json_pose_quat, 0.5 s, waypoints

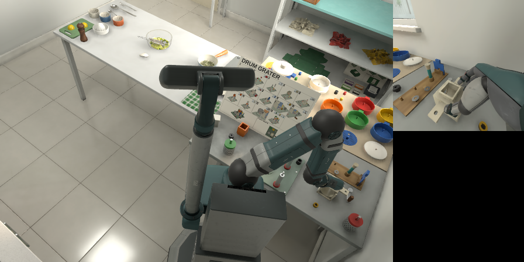R 242 -466 970, 58 -24 -78, -38 -92 0, 41, tips 15 9 125, 15 85 126, 6 43 74. Base. Camera -526 179 2150, 63 1 -78, 11 -99 7
{"arm": {"position": [0.242, -0.466, 0.970], "rotation": [0.065, 0.926, -0.183, 0.324], "gripper": 0.041, "thumb": [0.015, 0.009, 0.125], "index": [0.015, 0.085, 0.126], "middle": [0.006, 0.043, 0.074]}, "base": [0.000, 0.000, 0.000]}

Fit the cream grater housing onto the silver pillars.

{"arm": {"position": [0.255, -0.498, 0.952], "rotation": [0.066, 0.925, -0.184, 0.326], "thumb": [0.015, 0.008, 0.125], "index": [0.015, 0.085, 0.125], "middle": [0.006, 0.043, 0.075]}}
